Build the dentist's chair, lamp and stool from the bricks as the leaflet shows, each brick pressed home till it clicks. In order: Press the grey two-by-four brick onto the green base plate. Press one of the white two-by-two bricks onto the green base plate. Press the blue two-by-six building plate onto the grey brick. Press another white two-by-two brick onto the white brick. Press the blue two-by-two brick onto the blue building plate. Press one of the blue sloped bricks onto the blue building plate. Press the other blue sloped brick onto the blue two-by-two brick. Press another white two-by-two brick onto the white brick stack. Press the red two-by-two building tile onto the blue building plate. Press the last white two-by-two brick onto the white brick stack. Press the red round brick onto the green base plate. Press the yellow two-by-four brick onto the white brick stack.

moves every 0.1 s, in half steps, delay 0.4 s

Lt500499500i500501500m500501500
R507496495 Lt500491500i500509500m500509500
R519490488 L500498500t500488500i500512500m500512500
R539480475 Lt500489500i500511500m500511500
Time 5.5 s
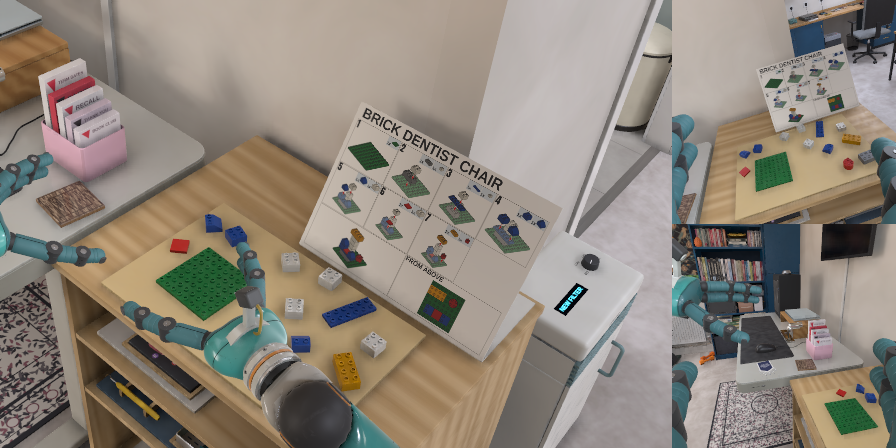C542 R478679418439507579579497561126t500425646i512574647m488574647e554738371 L434680447571529565559527424126t500575645i512426647m488426647e334705429

R562470461 Lt500492500i500511500m500511500
R573462452 Lt500493500i500511500m500511500
R575460451 Lt500494500i500511500m500511500
R577458450 Lt500494500i500511500m500511500
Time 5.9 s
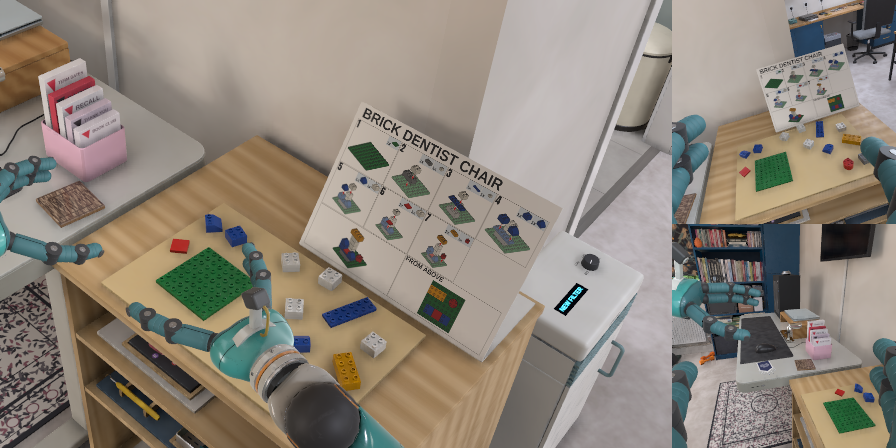C542 R482677415439506579579497561126t500425646i512574647m488574647e556737368 L434680447571529565559527424109t500564646i512438647m488438647e334704430

R577460450e525480468 Lt500494500i500511500m500511500
R573462452 Lt500493500i500511500m500511500
R569462453 Lt500492500i500511500m500511500
R556470463 Lt500491500i500512500m500512500
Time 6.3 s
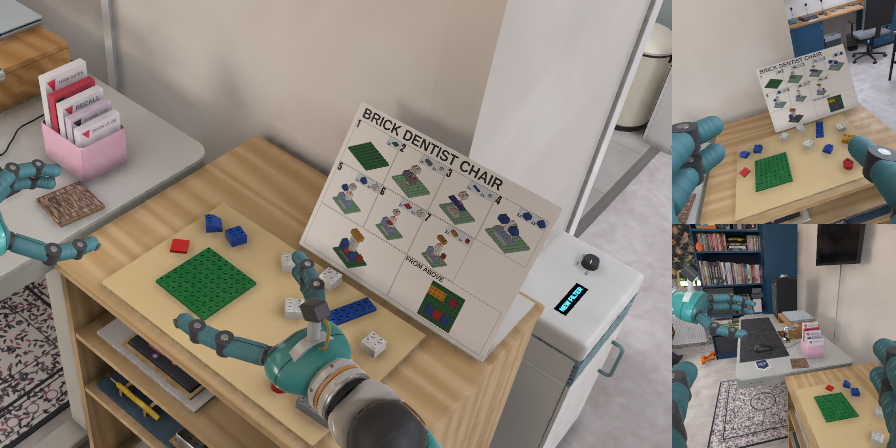C542 R496670405439506579579497561126t500425646i512574647m488574647e563734361 L434680447571529565559527424091t500557646i512449647m488449647e334704430

R537480476 Lt500491500i500505500m500505500
R520490490 Lt500491500i500505500m500505500
R506496498 Lt500491500i500504500m500504500
Lt500500499i500502500m500502500
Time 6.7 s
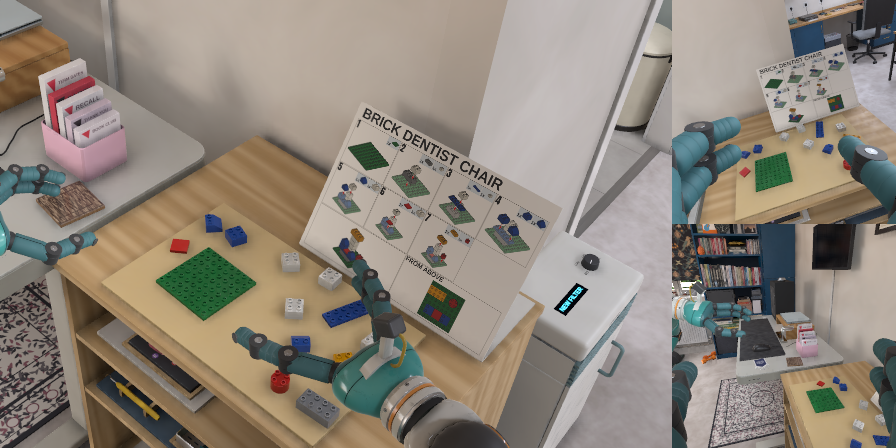C542 R512661394439506579579497561126t500425646i512574647m488574647e569729352 L434679447571529565559527424067t500547646i512463647m488463647e334704430

Lt500492498i500509498m500509498
R500500500 Lt500495500i500501500m500501500
Lt500495500
Lt500497500i500501500m500501500 B501500500
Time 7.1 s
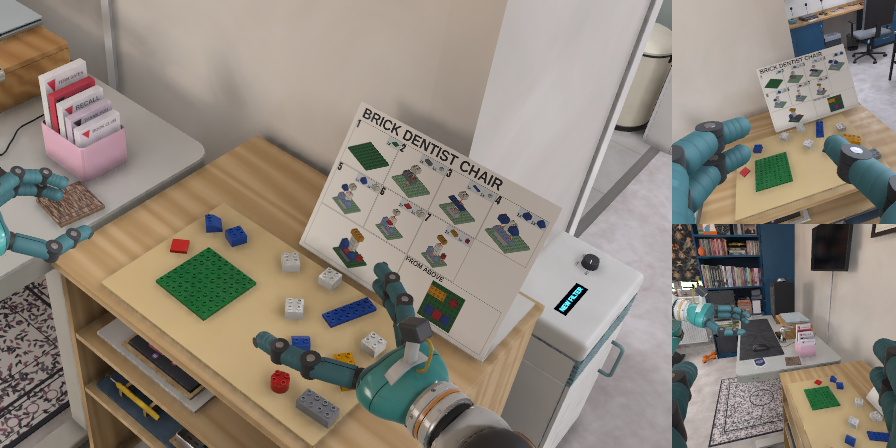C542 R515659393439506579579497561126t500425646i512574647m488574647e570728351 L434680447571529565559527424053t500538646i512468647m488468647e334704430

Lt500498500i500499500m500499500 B509500500
B523500500
B538500500
B550500501
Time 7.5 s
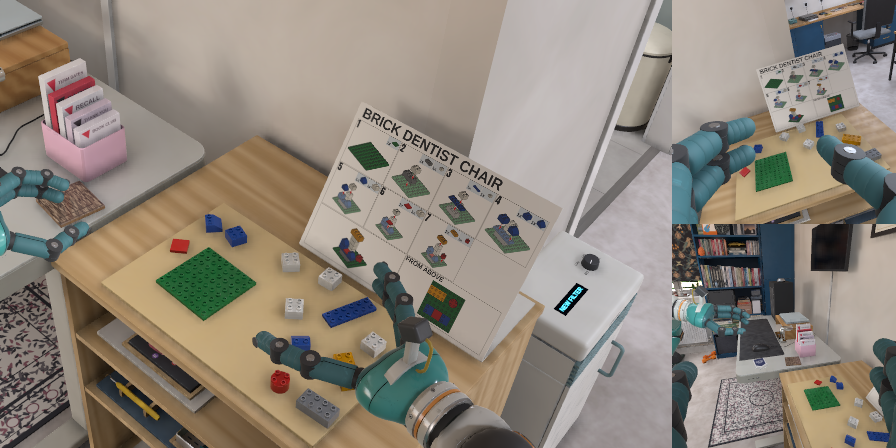C542 R515659392439506579579497561126t500425646i512574647m488574647e570728351 L434679447571529565559527424045t500533645i512470647m488470647e335704430

B557500501
B559500500
B556500500
B549500500
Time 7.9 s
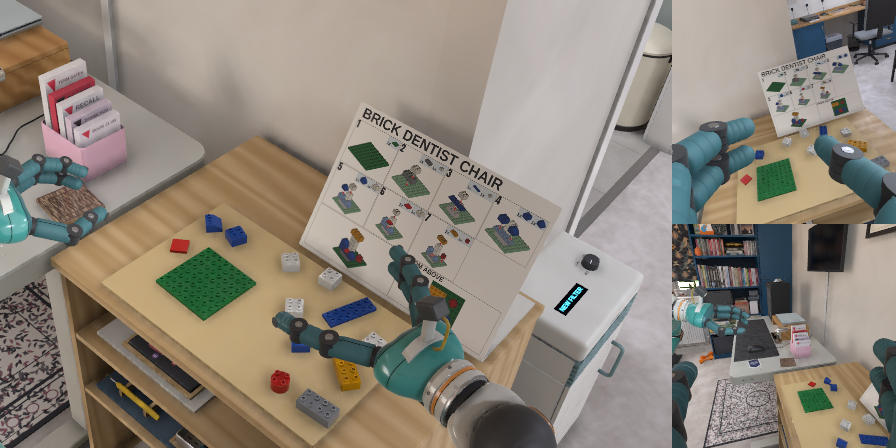C542 R521659402440506579579497561126t500425646i512574647m488574647e575728358 L441679456571529565559527424044t500531645i512470647m488470647e339704437

B538500501
B523500500
B509500500
hold
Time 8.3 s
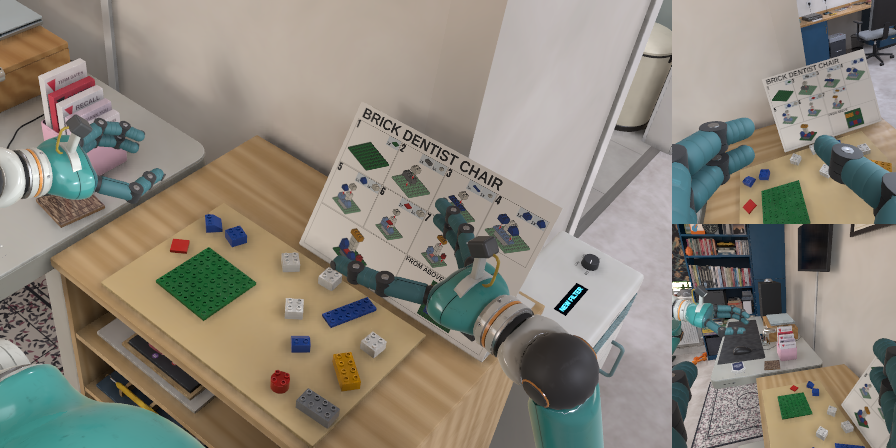C542 R537660425439507579579497561126t500425646i512574647m488574647e592728384 L456680480570529565559527424044t500531645i512470647m488470647e356704461

hold
hold
hold
hold
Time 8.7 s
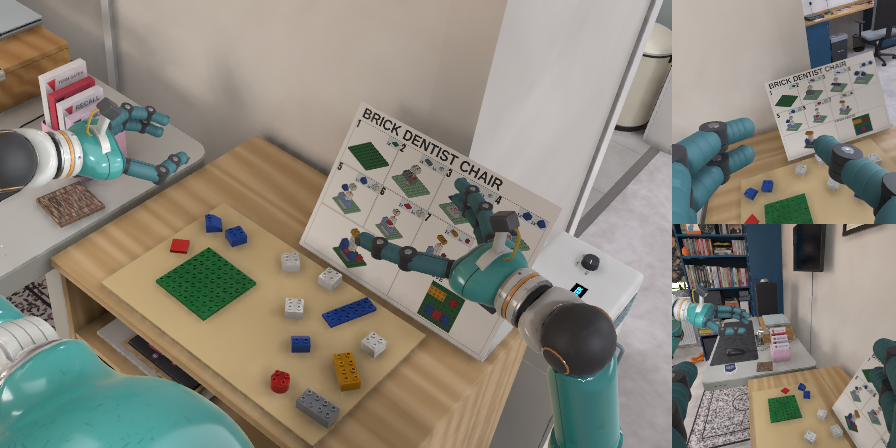C542 R540659430439506579579497561126t500425646i512574647m488574647e595728389 L459680484570529565559527424044t500531645i512470647m488470647e360704467

hold
hold
hold
L499502503
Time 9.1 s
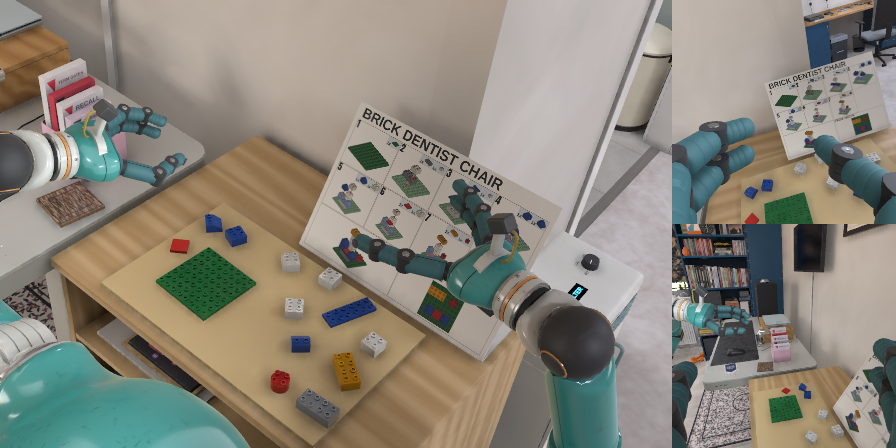C542 R540659430439506579579497561126t500425646i512574647m488574647e595728389 L459680484570529565559527424044t500531645i512470647m488470647e359704466

L498504505497500499500
L497506508496498500500
L495506513496498500500e502510504
L494510516494498500500e500516506
L493514518491498499500e500520506
L493516520491498499500e499524507
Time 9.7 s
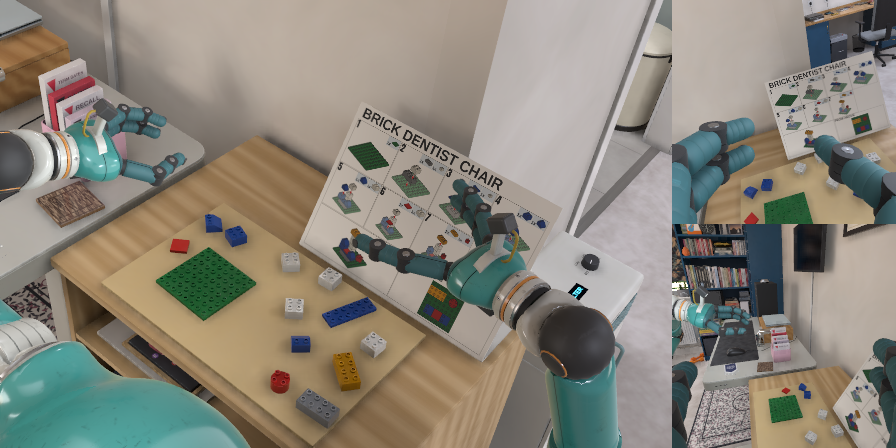C542 R540659430439506579579497561126t500425646i512574647m488574647e595728389 L459680485570529565559526424044t500531645i512470647m488470647e359705466

L493518525490500498500e502526504
L494522526488500498500e502528506
L496526528487500499500e507530512
L498530527485500500500e511530515
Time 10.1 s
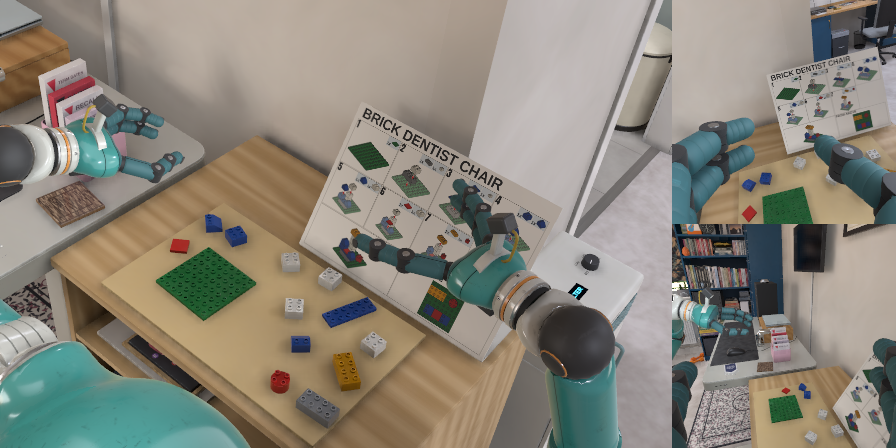C542 R540659430439506579579497561126t500425646i512574647m488574647e595728389 L457683489569533564560521423044t500531645i512470647m488470647e359709467

L501534528484502498500e512536512
L505538528482504499500e516540517
L511540526482506499500e519540518
L518544523481508501500e522538521
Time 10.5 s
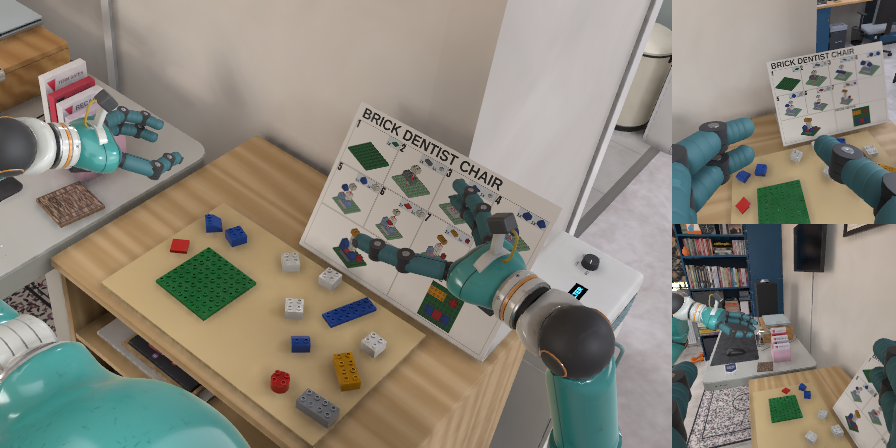C542 R540659430439506579579497561126t500425646i512574647m488574647e595728389 L457688494570538561560514422044t500531645i512470647m488470647e360714469

L526550520481510501500e530540524
L533550517481514501500e535540527
L540550512479516502500e541542530
L548550506480518504500e546538533
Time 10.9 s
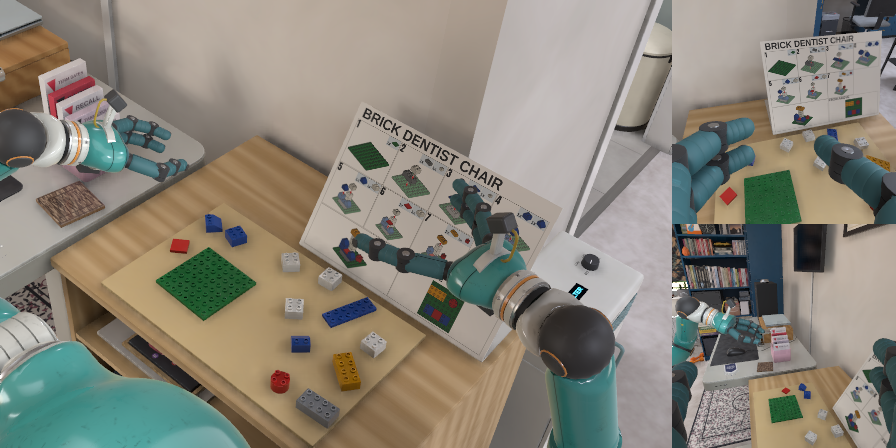C542 R540659430439507579579497561126t500425646i512574647m488574647e595728389 L459697500572545553557503418044t500531645i512470647m488470647e363722472

L558552498483520505500e551536533
L562552492483522507500e555532533
L568550482483526507500e562530535
L575548473486528508500e569524534
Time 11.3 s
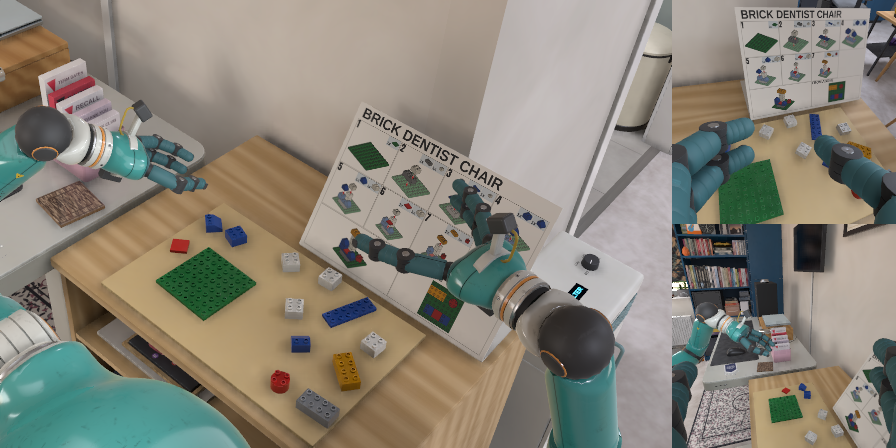C542 R540659430439506579579497561126t500425646i512574647m488574647e595728389 L467708502576553537548491413044t500531645i512470647m488470647e370731478

L579546465489530511500e570518533
L578544459490532513500e574510532
L579542450493534514500e578506530
L578540443495534515500
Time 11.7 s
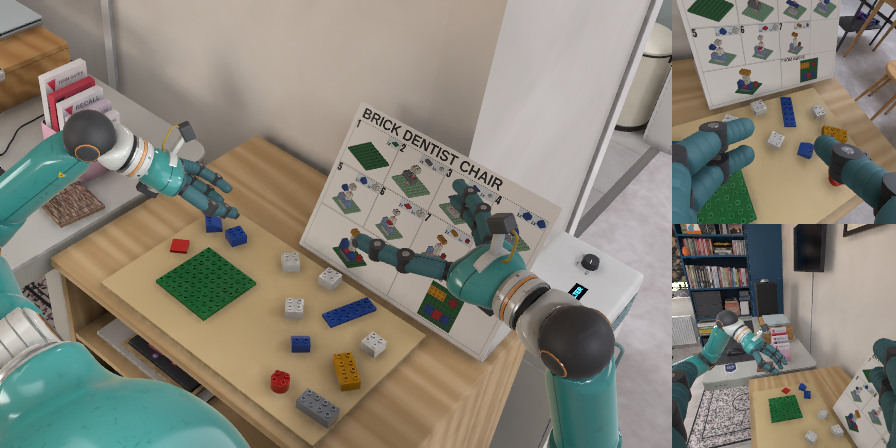C542 R540659430439507579579497561126t500425646i512574647m488574647e595728389 L483721498578562513530482406044t500531645i512470647m488470647e387739487

L574538439498534516500
L568538435501534517500e581488522
L563536432503534518500e579480519
L556536431506534519500e580476514
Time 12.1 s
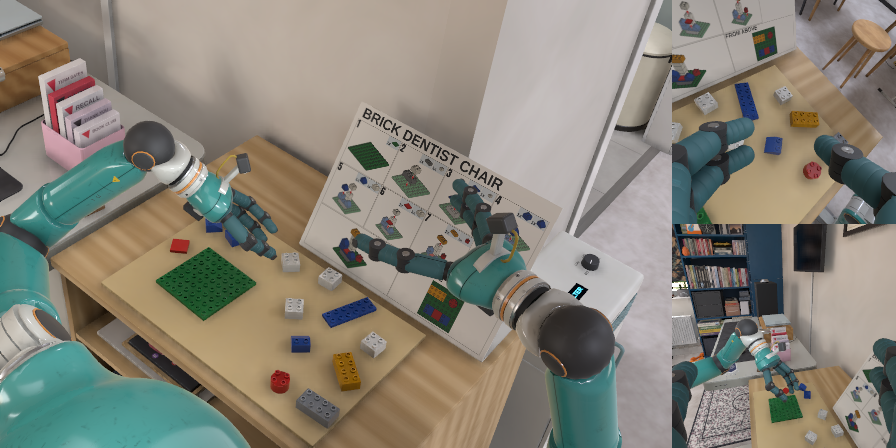C542 R540659430439507579579497561126t500425646i512574647m488574647e595728389 L498729488572569493511479403044t500531645i512470647m488470647e399741492

L547536432509534520500e576472511
L540536435511532521500e575468508
L532534441513528521500e571466503
L527534445515528520500e565464501
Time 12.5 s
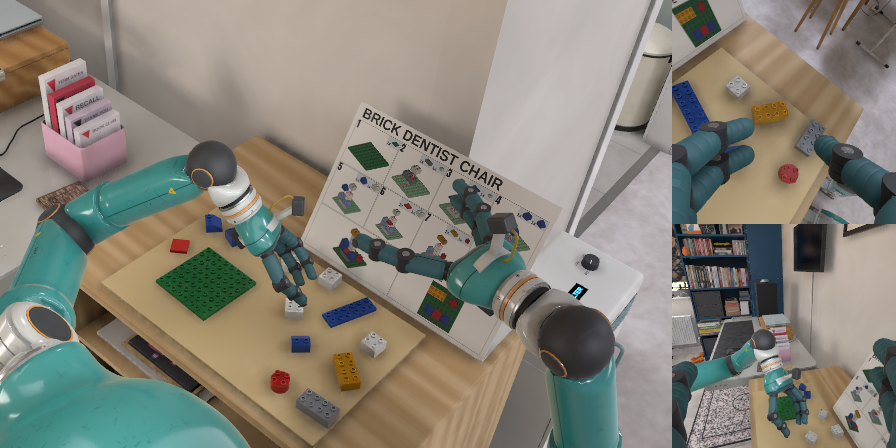C542 R540659430439506579579497561126t500425646i512574647m488574647e595728389 L514738472556580476486481403044t500531645i512470647m488470647e422737498

L521534452515526520500e562462498
L515532459517524519500e557462496
L511530465517522519500e553462493
L507530471517520519500e547462493
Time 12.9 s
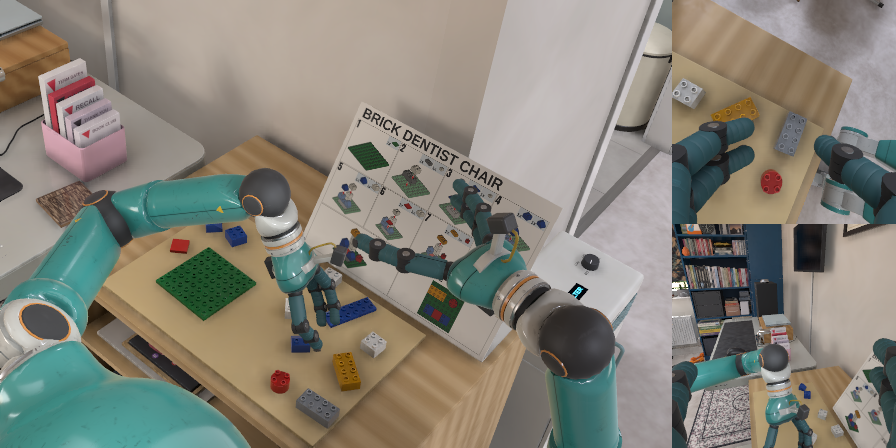C542 R540659430439506579579497561126t500425646i512574647m488574647e595728389 L520745460539588474469486406044t500531645i512470647m488470647e434731499

L504526479518518516500e544464490
L502524484517516515500e536468492
L500520489516514513500e534468488
L500520494514510512500e530472488
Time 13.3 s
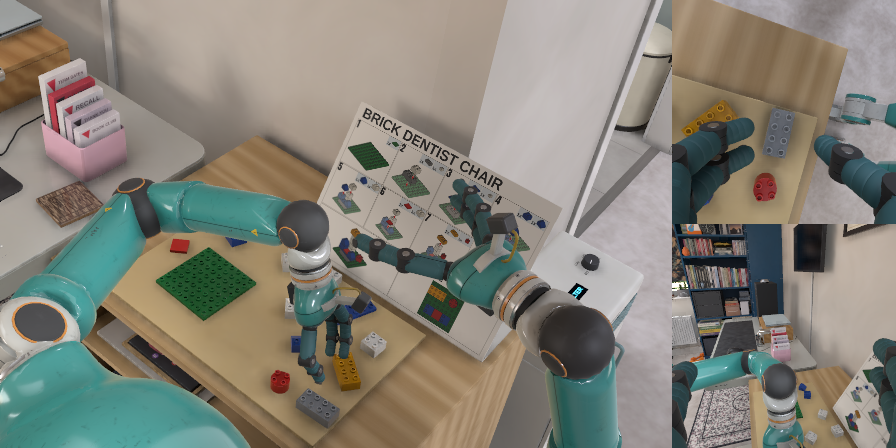C542 R540659430439506579579497561126t500425646i512574647m488574647e595728389 L523753451519596481453492412044t500531645i512470647m488470647e450721497

L498516496513508510500e524474490
L497514497511508511500e522478491
L497508499510506509500e517482493
L500506500507504506500e511488495
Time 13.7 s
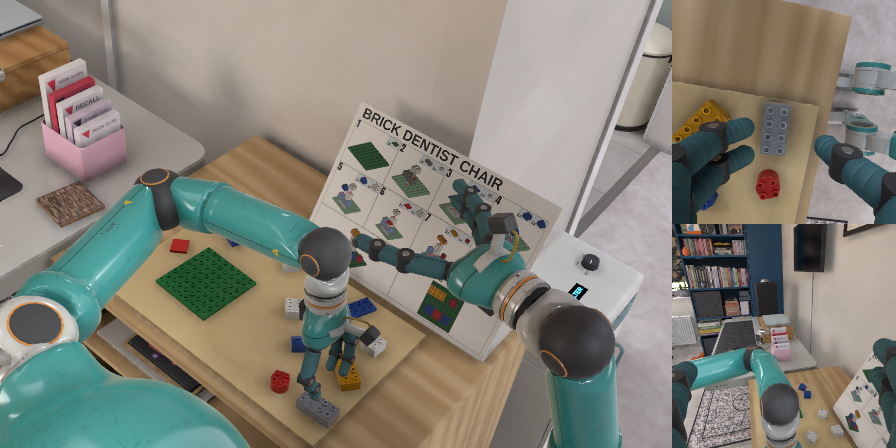C542 R540659430439506579579497561126t500425646i512574647m488574647e595728389 L523758449508599491445497416044t500531645i512470647m488470647e456716495

L500506500503504503500
L500502500503502501500
hold
hold
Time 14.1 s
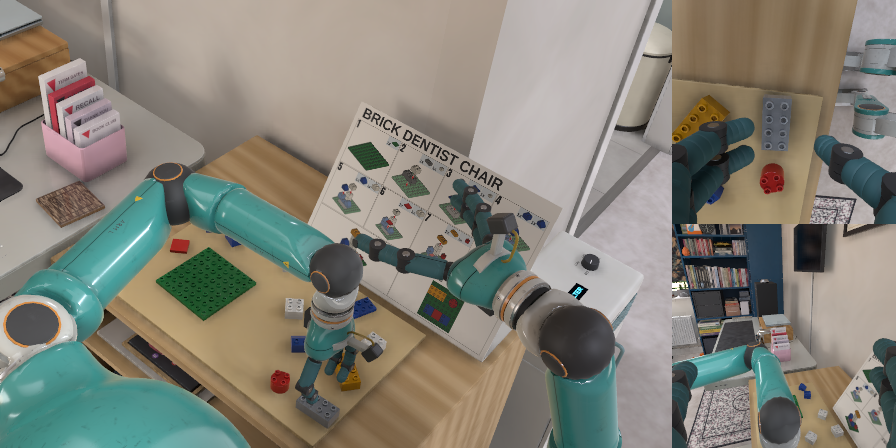C542 R540659430439506579579497561126t500425646i512574647m488574647e595728389 L522760449501600499441499419044t500531645i512470647m488470647e460711493

L496516510503500501500
L495534519
L496540517503500501500
L498536510
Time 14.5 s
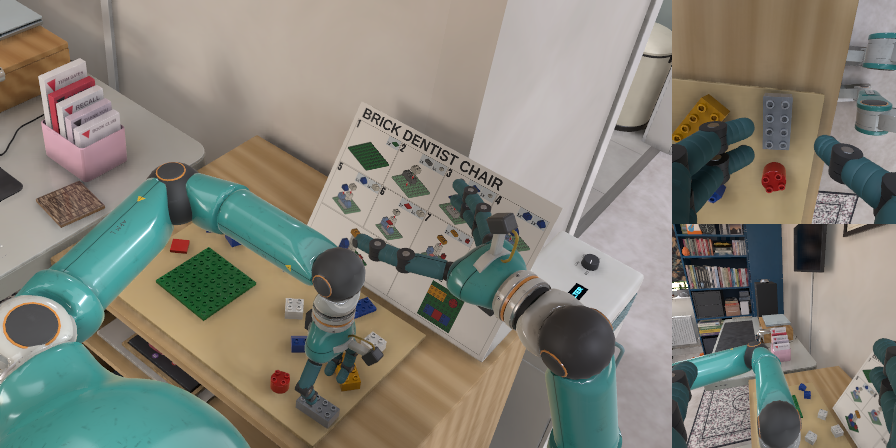C542 R540659430439506579579497561126t500425646i512574647m488574647e595728389 L522761449500600500440500420044t500531645i512470647m488470647e461710493

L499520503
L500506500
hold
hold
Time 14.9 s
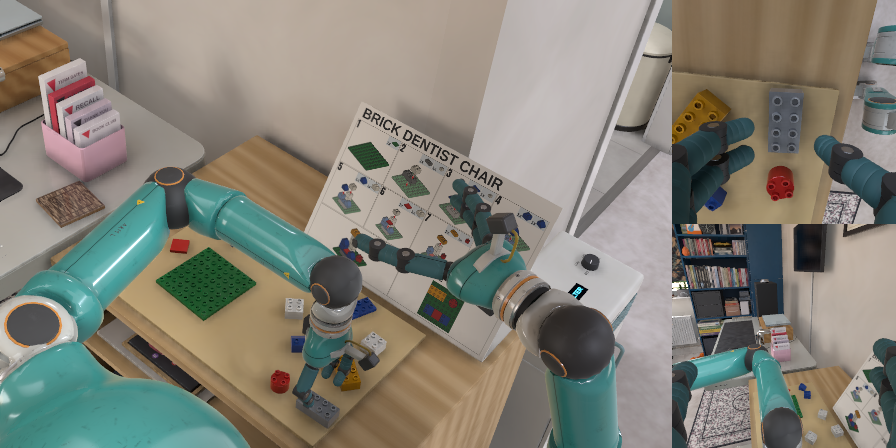C542 R540659430439506579579497561126t500425646i512574647m488574647e595728389 L521767452499600502440501420044t500531645i512470647m488470647e460713493

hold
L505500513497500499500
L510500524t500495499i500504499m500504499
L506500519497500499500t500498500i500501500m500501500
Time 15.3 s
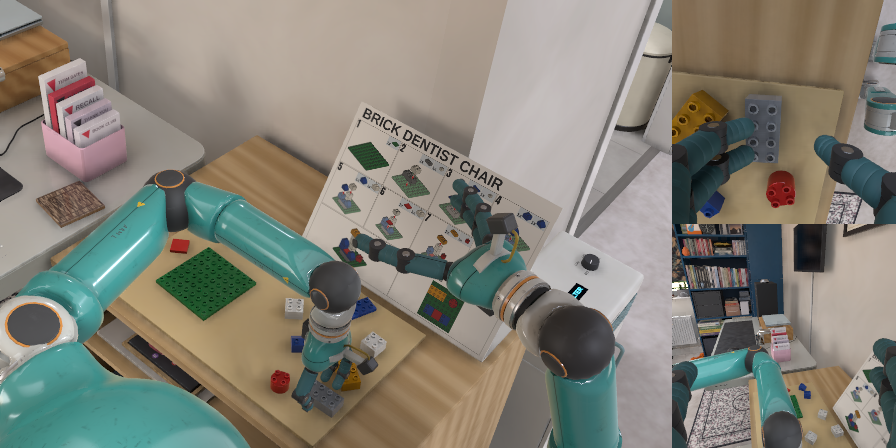C542 R540659430439506579579497561126t500425646i512574647m488574647e595728389 L521769452499600502440501420044t500531645i512470647m488470647e460714493

L503500507t500494499i500505499m500505499
Lt500501501i500500501m500500501
hold
L500500500500496500500
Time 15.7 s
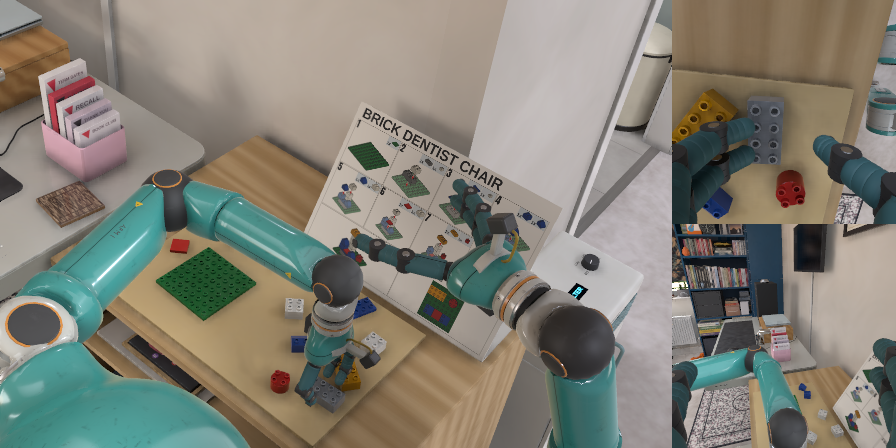C542 R540659430439506579579497561126t500425646i512574647m488574647e595728389 L522769455500600500440500420039t500529645i512472646m488472646e459715494

L500498500500480500500t500501500i500499500m500499500
L499498503500460500500
L500498504500438500500e496492502
L500500504499424503500
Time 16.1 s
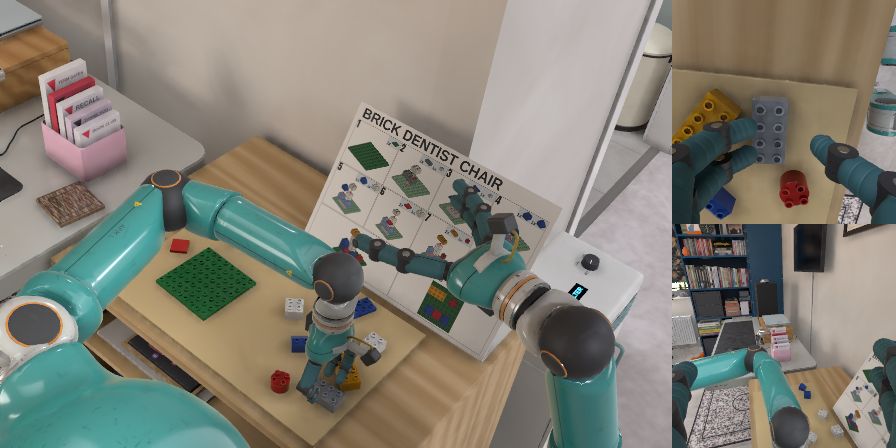C542 R540659430439506579579497561126t500425646i512574647m488574647e595728389 L523769455500600500441500419040t500529646i512472647m488472647e458715494

L500500504499420503500
L498500505501418502500
L498500505500418500500
L500500504500418500500
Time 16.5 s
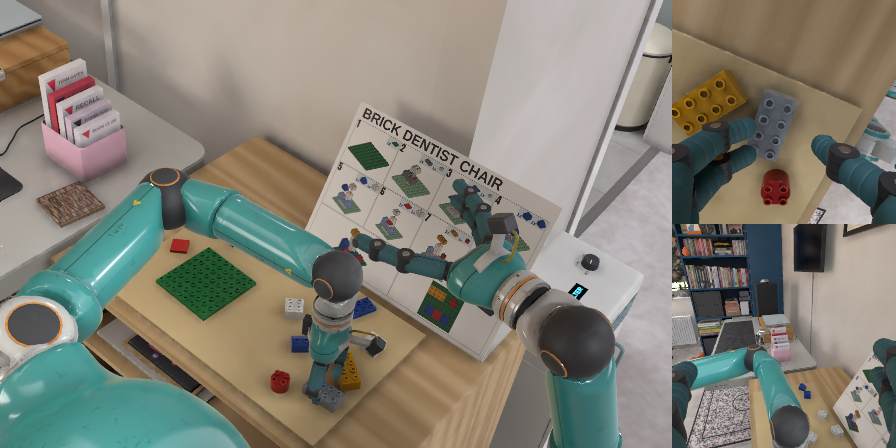C542 R540659430439506579579497561126t500425646i512574647m488574647e595728389 L523769456500600500472500404040t500529646i512472647m488472647e458714494

L500500504501416502500
L500500504501416502500
L500500504500418500500
L498500505500418500500
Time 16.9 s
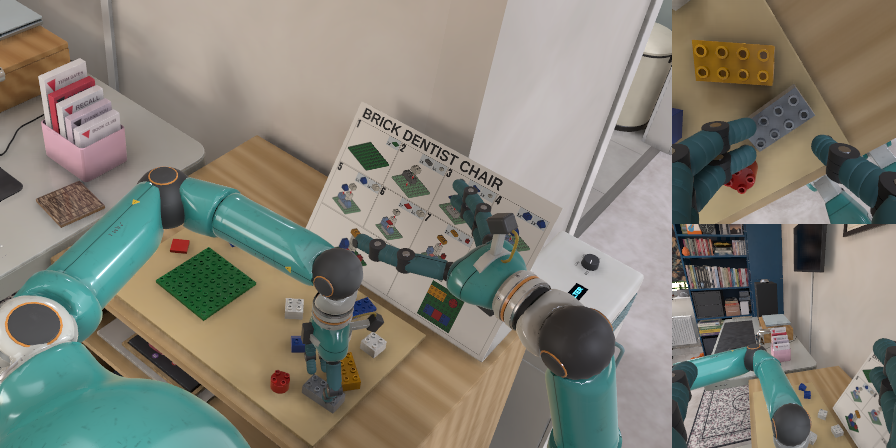C542 R540659430439506579579497561126t500425646i512574647m488574647e595728389 L522769457500600500532500405041t500529646i512471647m488471647e457714494

L498500505501418502500e496492502
L500500504499418503500
L500500504500418500500
L500500504500418500500
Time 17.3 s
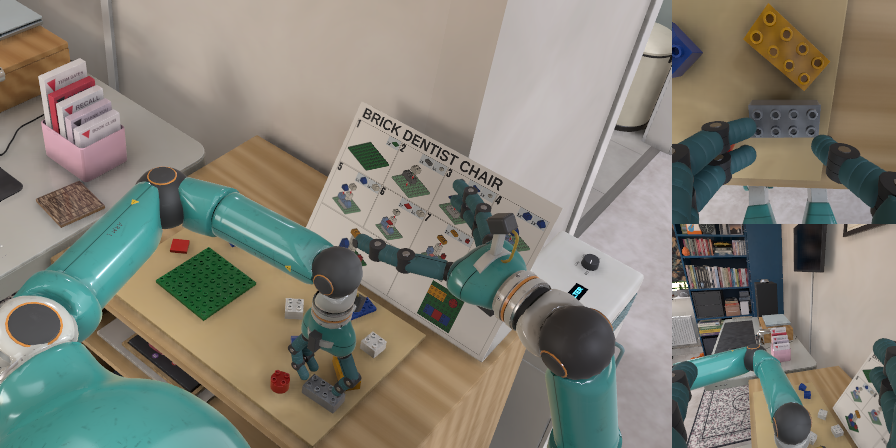C542 R540659430439506579579497561126t500425646i512574647m488574647e595728389 L522769458500600500586500448041t500529646i512471647m488471647e457714495

L500500504500416500500
L500500504499418503500
L498500505499418503500
L500500504500420500500
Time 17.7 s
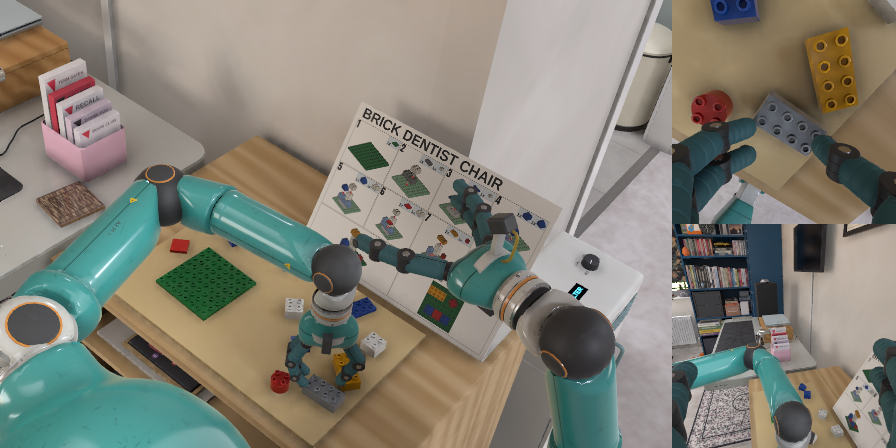C542 R540659430439506579579497561126t500425646i512574647m488574647e595728389 L522769459500600500600500507041t500529646i512471647m488471647e456713495

L499502503500434500500
L499502503500450500500
L499502503500472500500e498492501
L500500500500490500500
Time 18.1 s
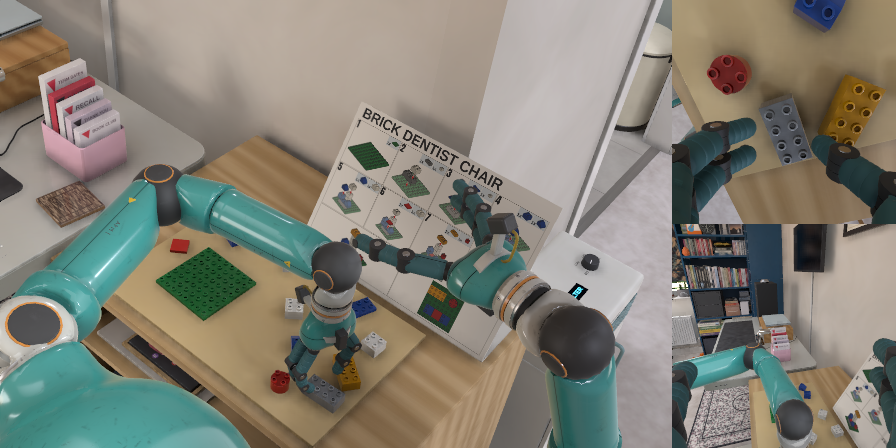C542 R540659430439506579579497561126t500425646i512574647m488574647e595728389 L522769460500600500582500558041t500529646i512471647m488471647e456713495

hold
hold
L496516502501500502500
L492530501
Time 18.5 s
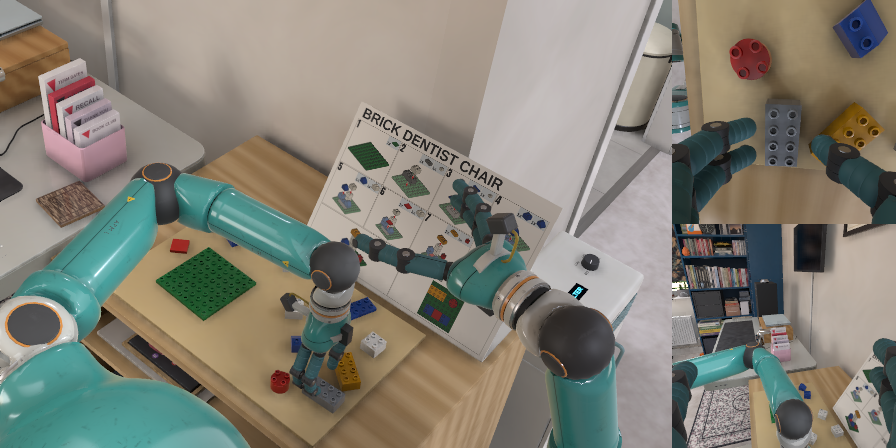C542 R540659430439506579579497561126t500425646i512574647m488574647e595728389 L522769461500600500560500580041t500529646i512471647m488471647e455713495

L493536499501500502500
L497532499
L500520500
hold
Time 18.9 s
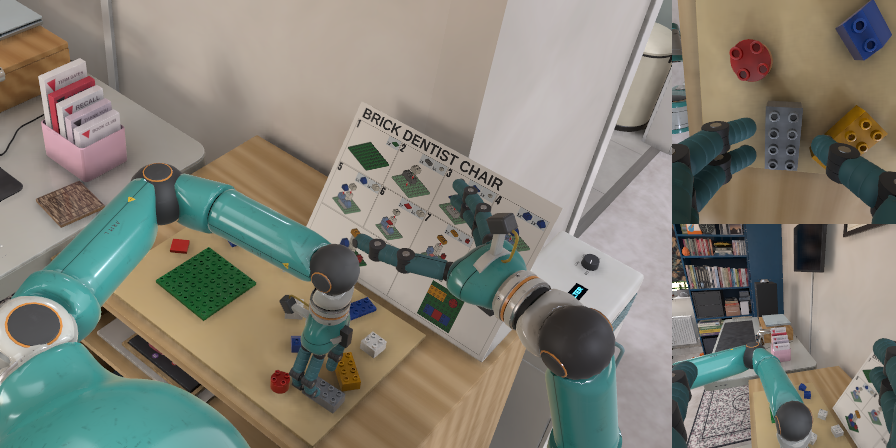C542 R540659430439506579579497561126t500425646i512574647m488574647e595728389 L521771461500600500560500580041t500529646i512471647m488471647e455713495

hold
hold
Lt500492500i500509500m500509500
Lt500497499i500503499m500503499
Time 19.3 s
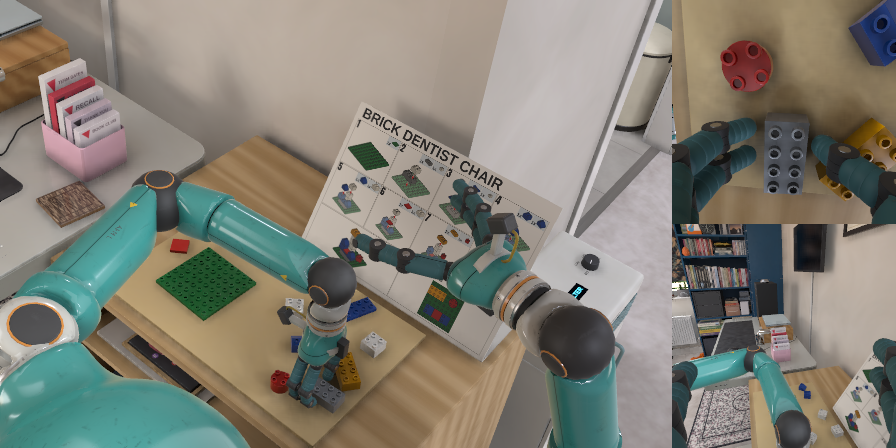C542 R540659430439506579579497561126t500425646i512574647m488574647e595728389 L521777461499600501560500580041t500529646i512471647m488471647e455717495

Lt500487496i500510497m500510497
Lt500495500i500505500m500505500
Lt500502501i500499501m500500501
Lt500492498i500507499m500507499
Lt500480491i500515494m500515494
Lt500472486i500522491m500521491
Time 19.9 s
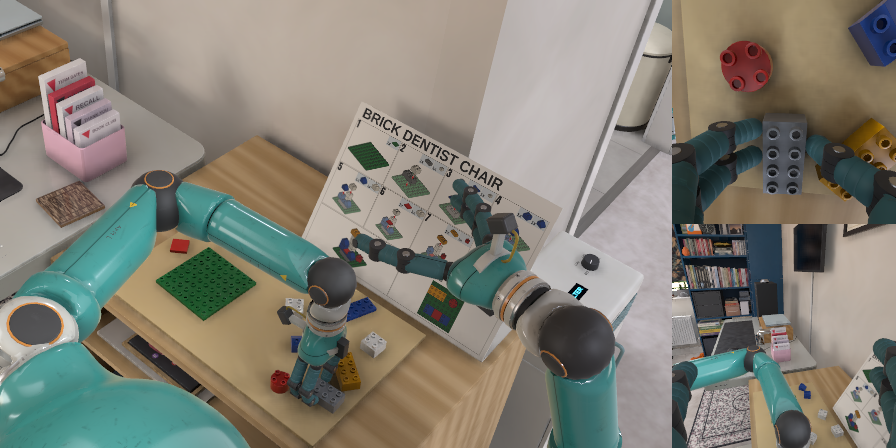C542 R540659430439506579579497561126t500425646i512574647m488574647e595728389 L521777461499600501560500580030t500524644i512477646m488477646e455717495

L500488500t500474488
L499466503500498500500t500473488i500522492m500522492
L484456518502484499500
L460464543500464500500
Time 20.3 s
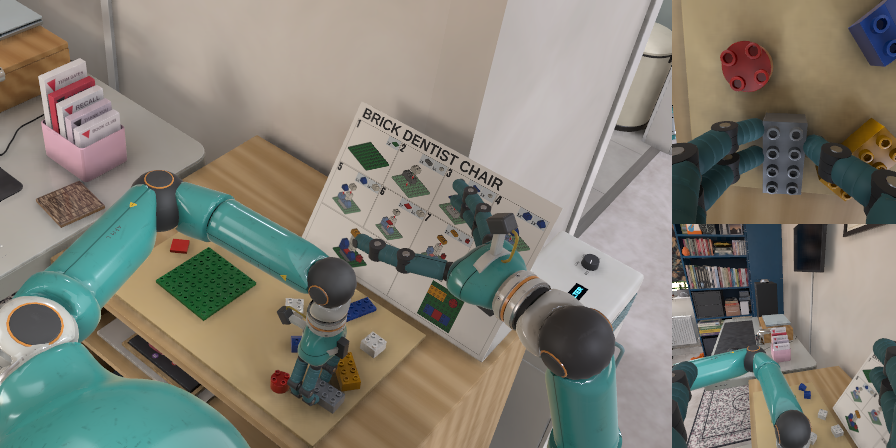C542 R540659430439506579579497561126t500425646i512574647m488574647e595728389 L521777461499600501560500580026t500522644i512479646m488479646e455717495

L442476563500448500500
L433488574500438500500
L430494577500436500500
L430496577500436500500
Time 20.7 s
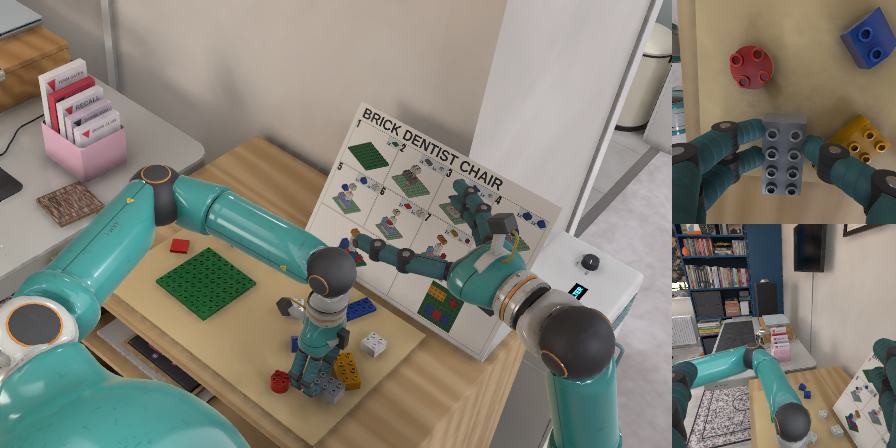C542 R540659430439506579579497561126t500425646i512574647m488574647e595728389 L519771462499600501556499583025t500521644i512479646m488479646e453713496

L430496577500436500500
L430498577498436501500e418482495
L430496577499436503500
L432496576501436502500
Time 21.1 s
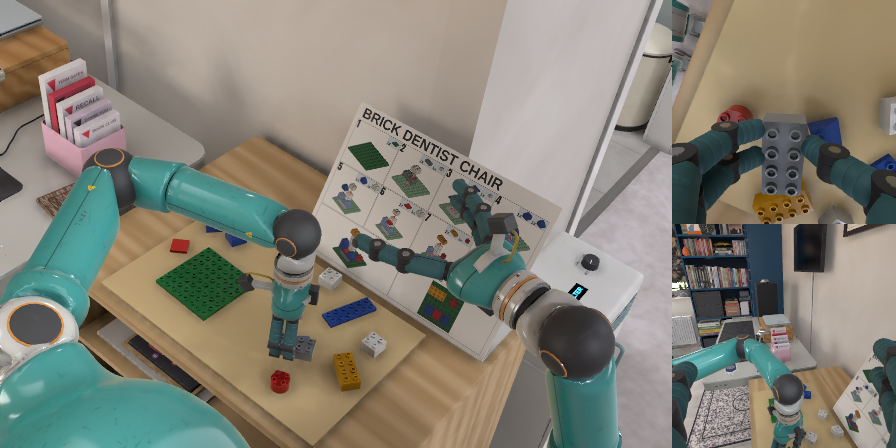C542 R540659430439506579579497561126t500425646i512574647m488574647e595728389 L504767479500600501510499599025t500521644i512479646m488479646e429710501

L430498577500436500500
L430500577500438500500
L444510563501450502500
L467528535501470502500
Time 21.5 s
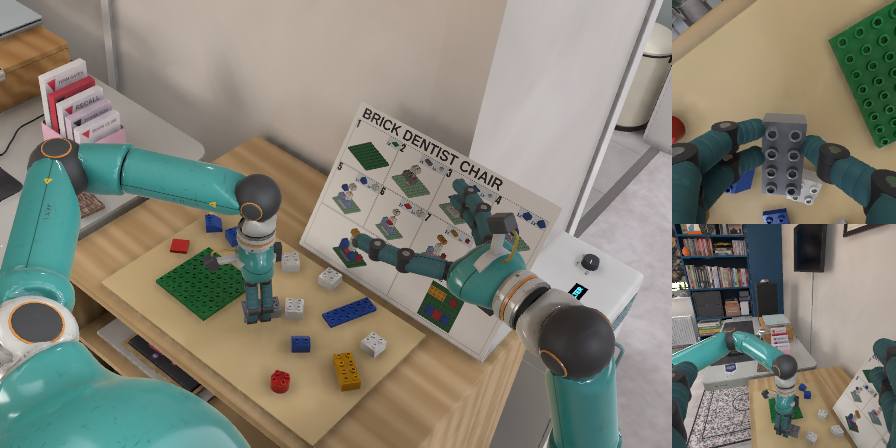C542 R540659430439506579579497561126t500425646i512574647m488574647e595728389 L491766494500600500468500595025t500521644i512479646m488479646e416708500

L487530514502486499500
L495518504
hold
hold
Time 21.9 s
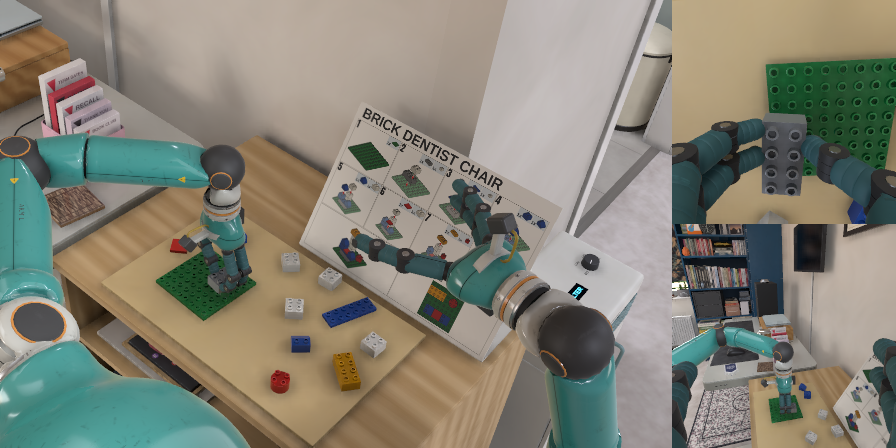C542 R540659430439506579579497561126t500425646i512574647m488574647e595728389 L476767510500600500430500572025t500521644i512479646m488479646e403706497

hold
L496506495497500497500
L490512491494500496500
L491512493
